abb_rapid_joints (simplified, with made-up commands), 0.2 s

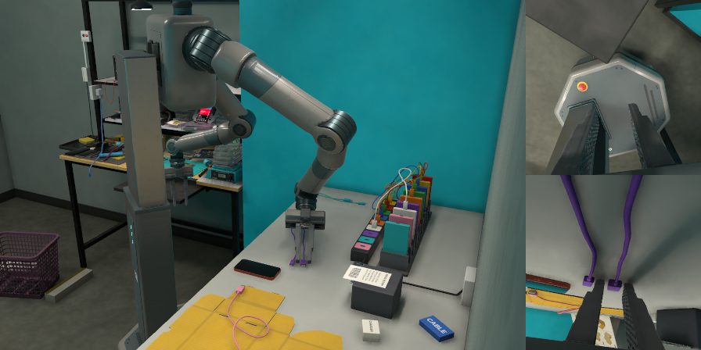R joints 55 42 -125 97 63 -96 18, 265 -480 837, -42 -72 -55, 86 -50 0, 25. L joints 40 -11 143 112 152 81 124, 85 328 736, -4 -23 -97, 99 -16 0, 40. Torso joints 937. Base. Camera -393 -1644 1605, 38 86 -35, 91 -41 0
T_ROB_R: MoveAbsJ [55.1,41.7,-125.3,96.6,63.1,-95.9,18.1], v10, fine, tool0;
T_ROB_R: g_MoveTo 24.8;
T_ROB_L: MoveAbsJ [40.3,-11.1,142.6,111.9,151.7,81.0,124.0], v10, fine, tool0;
T_ROB_L: g_MoveTo 40.3;
Set_torso [937.4];
Set_base [0.0,0.0,0.0];

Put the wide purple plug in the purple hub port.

T_ROB_R: MoveAbsJ [55.1,41.9,-125.2,97.1,62.7,-95.6,18.3], v10, fine, tool0;
T_ROB_R: g_MoveTo 4.4;
T_ROB_L: MoveAbsJ [40.3,-11.2,142.6,111.9,151.7,81.0,124.0], v10, fine, tool0;
